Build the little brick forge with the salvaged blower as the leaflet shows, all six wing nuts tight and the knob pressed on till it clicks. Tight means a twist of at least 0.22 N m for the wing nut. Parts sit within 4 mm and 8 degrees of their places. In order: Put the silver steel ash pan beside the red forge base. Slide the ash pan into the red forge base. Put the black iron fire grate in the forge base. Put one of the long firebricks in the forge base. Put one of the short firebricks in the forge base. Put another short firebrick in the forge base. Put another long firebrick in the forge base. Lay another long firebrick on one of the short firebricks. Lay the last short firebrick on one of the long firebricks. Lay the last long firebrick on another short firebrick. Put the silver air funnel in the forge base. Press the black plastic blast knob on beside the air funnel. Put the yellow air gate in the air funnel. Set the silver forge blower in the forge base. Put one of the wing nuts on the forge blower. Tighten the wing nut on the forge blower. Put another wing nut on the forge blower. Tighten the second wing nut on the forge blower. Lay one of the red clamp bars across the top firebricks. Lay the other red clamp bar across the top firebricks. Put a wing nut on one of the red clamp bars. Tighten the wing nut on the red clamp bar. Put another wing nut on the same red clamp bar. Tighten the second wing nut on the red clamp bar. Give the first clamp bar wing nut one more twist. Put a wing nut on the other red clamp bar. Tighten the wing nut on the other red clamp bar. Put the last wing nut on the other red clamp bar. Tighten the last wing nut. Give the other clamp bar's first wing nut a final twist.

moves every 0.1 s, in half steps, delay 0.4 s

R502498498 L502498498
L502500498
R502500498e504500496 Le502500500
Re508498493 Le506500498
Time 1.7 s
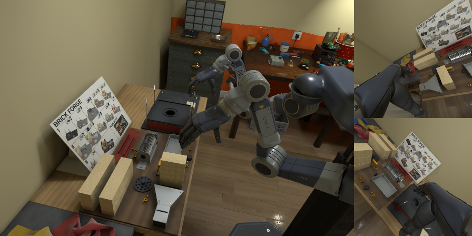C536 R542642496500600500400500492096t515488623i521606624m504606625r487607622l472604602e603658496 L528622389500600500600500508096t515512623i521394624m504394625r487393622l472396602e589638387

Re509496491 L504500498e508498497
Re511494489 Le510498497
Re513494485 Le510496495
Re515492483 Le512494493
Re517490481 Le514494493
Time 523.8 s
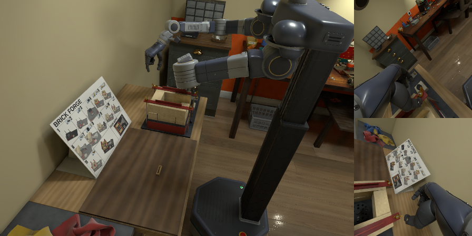C536 R479636544500600495416498446028t516517625i515577626m506543574r490540566l478539560e571588593 L538660539506600504455506411031t515486625i515423625m506457574r490460566l478461559e517590441

L513498511t498494499
L515498509t500493500
L516498507
L518498503t502493500
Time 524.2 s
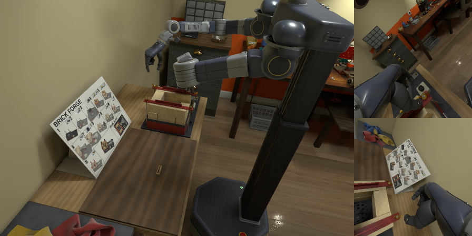C536 R479636544500600495416498446028t516517625i515577626m506543574r490540566l478539560e571588593 L538660542506600504455506411032t514487624i515423625m506457574r490460566l478461559e517591444

L520498499t503494500
L522498497
L520500493t504495500
L517500489t505496500
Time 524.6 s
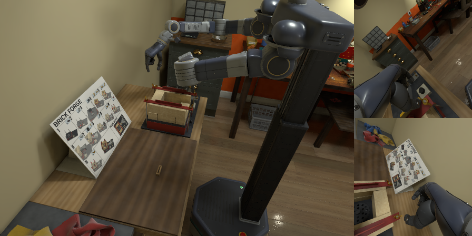C536 R479636544500600495416498446028t516517625i515577626m506543574r490540566l478539560e571588593 L540660545505600504455506411030t512485624i515423625m506457574r490460566l478461559e518591446

L517498485
L515500483t506499500
L513500481
L509500481t506503500e495492490
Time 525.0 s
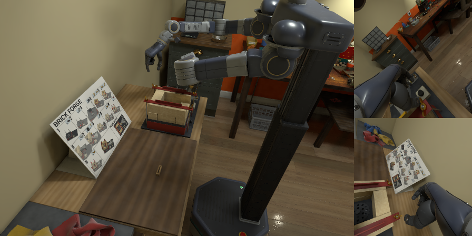C536 R479636544500600495416498446028t516517625i515577626m506543574r490540566l478539560e571588593 L543660545505600505455506411026t512481624i515423625m506457574r490460566l478461559e518590446

L505500480t505504500e495492490
L501502480t504506500e499504486
L497502480t503507501e499506486
L493502482t502508501
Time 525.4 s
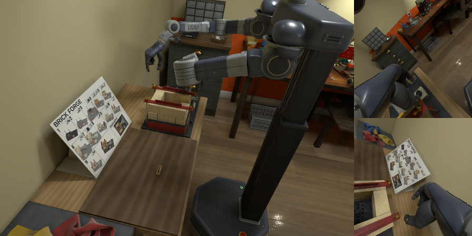C536 R479636544500600495416498446028t516517625i515577626m506543574r490540566l478539560e571588593 L545660542505600505454507411023t514477624i515423625m506457574r490460566l478461559e517590444

L491502485t501509501
L489502487t500509501
L487502489t499509501
L485500493t497508500
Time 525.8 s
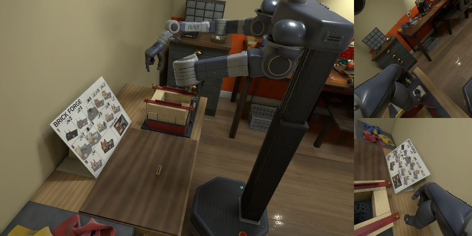C536 R479636544500600495416498446028t516517625i515577626m506543574r490540566l478539560e571588593 L544660540505600505455507411023t517478623i515423625m506457574r490460566l478461559e516589441

L484500497t496506500
L486500503t495503500
L488500507t494501500
L493500509t494500500
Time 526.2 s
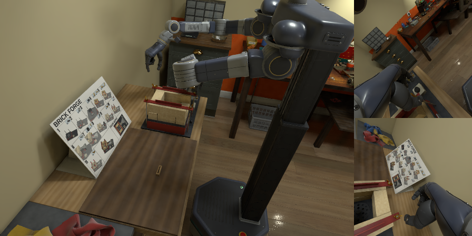C536 R479636544500600495416498446028t516517625i515577626m506543574r490540566l478539560e571588593 L542660538505600505455507411028t520483625i515423625m506457574r490460566l478461559e516590439

L493498509t494499500
L495498510t495497499
L499498512t495496499
L503498514t496495499
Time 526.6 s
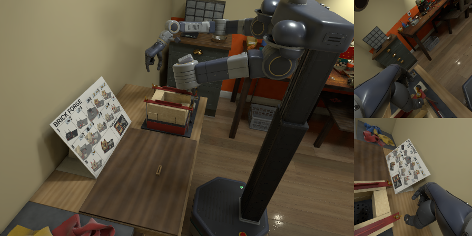C536 R479636544500600495416498446028t516517625i515577626m506543574r490540566l478539560e571588593 L539660538506600504455506411033t518488625i515423625m506457574r490460566l478461559e517591440

L505498514t496494500
L509498511t497493500
L513498509t499492500
L510498505
